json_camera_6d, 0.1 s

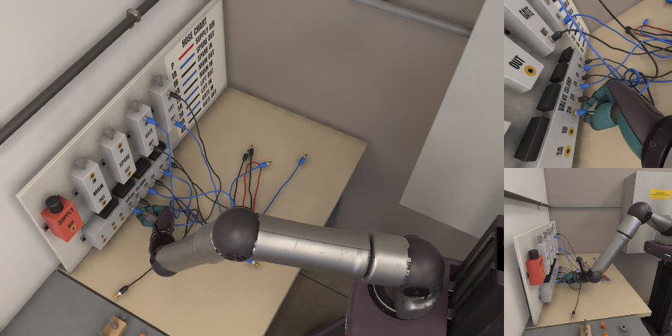R -306 124 1421, -79 -14 60, 58 -52 63, 0, tips 11 38 123, 16 57 126, 6 44 70, -10 41 62, -22 40 56. Base. Camera 1280, 0 -59 -80
{"arm": {"position": [-0.306, 0.124, 1.421], "rotation": [-0.220, -0.845, -0.487, 0.575, -0.516, 0.635], "gripper": 0.000, "thumb": [0.011, 0.038, 0.123], "index": [0.016, 0.057, 0.126], "middle": [0.006, 0.044, 0.070], "ring": [-0.010, 0.041, 0.062], "little": [-0.022, 0.040, 0.056]}, "base": [0.000, 0.000, 0.000]}

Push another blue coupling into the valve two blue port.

{"arm": {"position": [-0.318, 0.118, 1.422], "rotation": [-0.215, -0.843, -0.493, 0.570, -0.518, 0.638], "gripper": 0.000, "thumb": [0.016, 0.042, 0.122], "index": [0.018, 0.047, 0.123], "middle": [0.006, 0.044, 0.070], "ring": [-0.010, 0.041, 0.062], "little": [-0.021, 0.040, 0.056]}, "base": [0.000, 0.000, 0.000]}
